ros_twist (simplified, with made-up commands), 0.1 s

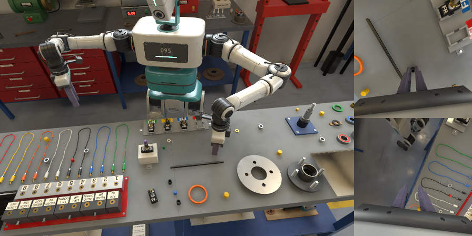R 359 -403 142, 0 0 -100, 88 48 0, 34. L 461 264 19, 0 0 -100, -100 5 0, 13. Base. Camera 1007 204 797, -67 -13 -73, -16 99 -3

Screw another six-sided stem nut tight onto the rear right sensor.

right_twist: {linear: {x: 0.000, y: 0.000, z: 0.000}, angular: {x: 0.00, y: 0.00, z: 0.00}}
right_gripper: {position: 0.034}
left_twist: {linear: {x: 0.000, y: -0.007, z: 0.064}, angular: {x: 0.00, y: 0.02, z: 0.31}}
left_gripper: {position: 0.000}
cmd_vel: {linear: {x: 0.000, y: 0.000}, angular: {z: 0.00}}
